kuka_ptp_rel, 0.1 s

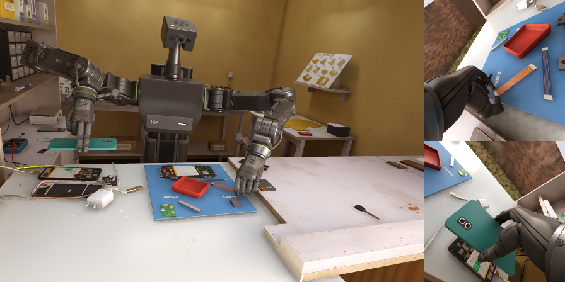R joints 135 58 -124 117 81 -62 50, 518 -238 103, 2 -8 -100, 99 14 1, 72, tips 13 -3 105, 19 82 105, 5 82 105, -9 36 47, -19 35 43. L joints 108 46 -116 87 105 -41 1, 611 194 7, -2 -3 -100, -82 58 0, 7, tips 14 -25 91, 15 -54 92, 6 -36 62, -9 -34 56, -18 -33 50. Torso joints 666. Base. Camera 1260 -37 375, -93 19 -31, 16 98 12

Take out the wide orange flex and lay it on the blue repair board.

R: GRIP(57.0)
L: PTP_REL {A1 0.34, A2 -0.15, A3 0.67, A4 0.37, A5 0.66, A6 -0.86, A7 -0.88}
L: GRIP(7.9)
